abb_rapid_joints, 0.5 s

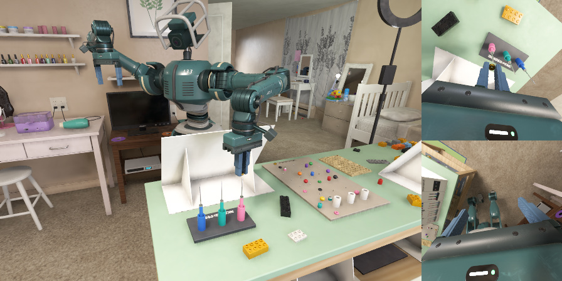R joints 138 43 -107 106 -53 97 -120, 377 -177 404, 0 0 -100, 0 -100 0, 110. L joints 104 65 -110 74 98 -84 -111, 496 479 186, 0 0 -100, 88 -48 0, 14. Torso joints 396. Base. Camera 1072 675 504, -83 -43 -35, -46 89 -1
T_ROB_R: MoveAbsJ [137.7,43.1,-107.3,106.4,-52.9,96.8,-119.8], vmax, fine, tool0;
T_ROB_R: g_MoveTo 110.0;
T_ROB_L: MoveAbsJ [104.0,64.6,-110.4,74.0,97.9,-84.1,-110.7], vmax, fine, tool0;
T_ROB_L: g_MoveTo 13.6;
Set_torso [396.1];
Set_base [0.0,0.0,0.0];

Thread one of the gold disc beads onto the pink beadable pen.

T_ROB_L: MoveAbsJ [102.4,63.9,-110.3,71.9,98.1,-82.9,-112.0], vmax, fine, tool0;
T_ROB_L: g_MoveTo 0.0;
